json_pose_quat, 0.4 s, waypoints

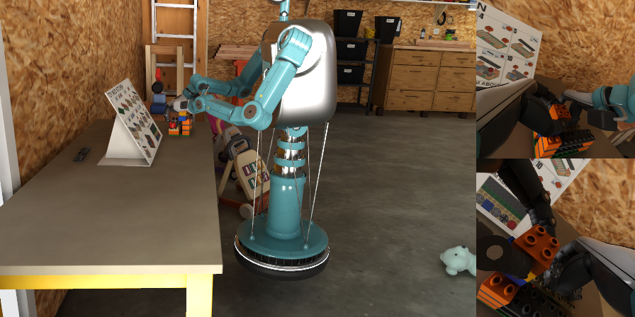R 539 -173 771, 4 2 -100, 100 -8 4, 23, tips 14 29 124, 22 66 125, 4 68 124. L 495 -105 846, -4 -91 -42, -100 5 -1, 26, tips 15 -28 124, 22 -68 125, 5 -69 125. Base. Camera 442 1774 1223, -11 -95 -31, -99 10 5
{"right": {"position": [0.539, -0.173, 0.771], "rotation": [0.007, 0.734, 0.679, 0.023], "gripper": 0.023, "thumb": [0.014, 0.029, 0.124], "index": [0.022, 0.066, 0.125], "middle": [0.004, 0.068, 0.124]}, "left": {"position": [0.495, -0.105, 0.846], "rotation": [0.390, 0.579, -0.610, 0.375], "gripper": 0.026, "thumb": [0.015, -0.028, 0.124], "index": [0.022, -0.068, 0.125], "middle": [0.005, -0.069, 0.125]}, "base": [0.000, 0.000, 0.000]}

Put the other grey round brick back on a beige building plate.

{"right": {"position": [0.539, -0.175, 0.762], "rotation": [0.007, 0.734, 0.679, 0.019], "gripper": 0.008, "thumb": [0.016, 0.043, 0.120], "index": [0.021, 0.057, 0.123], "middle": [0.004, 0.064, 0.123]}, "left": {"position": [0.496, -0.105, 0.842], "rotation": [0.389, 0.580, -0.611, 0.372], "gripper": 0.011, "thumb": [0.014, -0.050, 0.117], "index": [0.020, -0.052, 0.120], "middle": [0.005, -0.062, 0.122]}, "base": [0.000, 0.000, 0.001]}
